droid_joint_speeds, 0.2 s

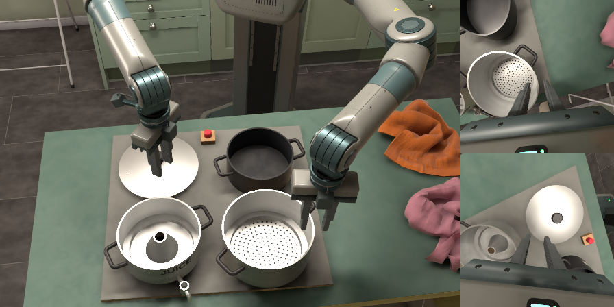R joints 111 8 -123 67 -58 73 148, 720 -44 983, -1 0 -100, -99 16 1, 36. L joints 104 32 -109 57 -74 86 -142, 772 341 998, 0 0 -100, -27 96 0, 36. Torso joints 676. Base. Camera 1427 356 2016, -60 -19 -78, -32 95 1

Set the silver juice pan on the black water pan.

[-0.34, -0.52, 0.13, -1.24, 0.02, 0.40, -0.93, 0.72, 0.00, 0.00, 0.00, 0.01, 0.00, 0.00, 0.00, 0.72, 0.000, 0.000, 0.000, 0.00]
